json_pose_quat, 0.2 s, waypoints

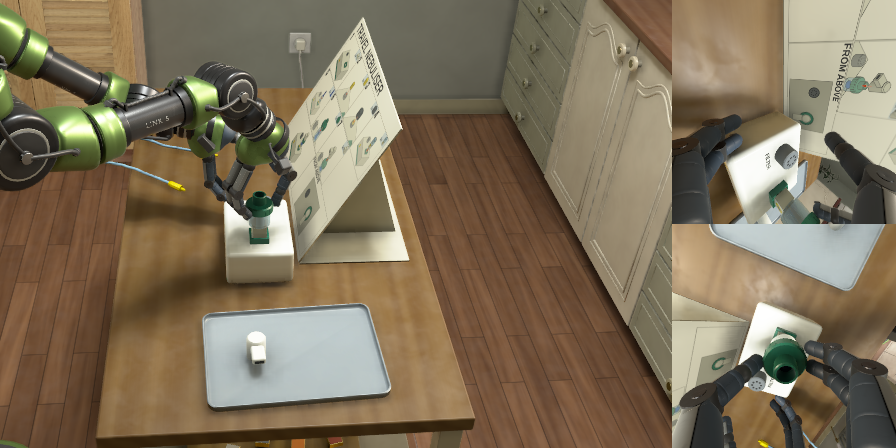R 602 -164 145, -4 0 -100, -100 5 4, 44, tips 0 -31 145, 12 30 146, -12 30 146. L 667 -41 97, 47 -45 -76, 60 -46 65, 90, tips 0 54 146, 12 -54 146, -12 -53 146. Base. Camera -55 -1148 980, 52 62 -59, 79 -61 6
{"right": {"position": [0.602, -0.164, 0.145], "rotation": [0.012, 0.689, -0.725, -0.013], "gripper": 0.044, "thumb": [0.000, -0.031, 0.145], "index": [0.012, 0.030, 0.146], "middle": [-0.012, 0.030, 0.146]}, "left": {"position": [0.667, -0.041, 0.097], "rotation": [0.326, 0.846, 0.403, 0.124], "gripper": 0.090, "thumb": [0.000, 0.054, 0.146], "index": [0.012, -0.054, 0.146], "middle": [-0.012, -0.053, 0.146]}, "base": [0.000, 0.000, 0.000]}

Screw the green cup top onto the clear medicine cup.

{"right": {"position": [0.601, -0.164, 0.144], "rotation": [0.008, 0.459, -0.888, -0.018], "gripper": 0.037, "thumb": [0.000, -0.023, 0.144], "index": [0.012, 0.026, 0.146], "middle": [-0.012, 0.023, 0.146]}, "left": {"position": [0.667, -0.041, 0.098], "gripper": 0.091, "thumb": [0.000, 0.054, 0.145], "index": [0.012, -0.053, 0.146], "middle": [-0.012, -0.054, 0.146]}}
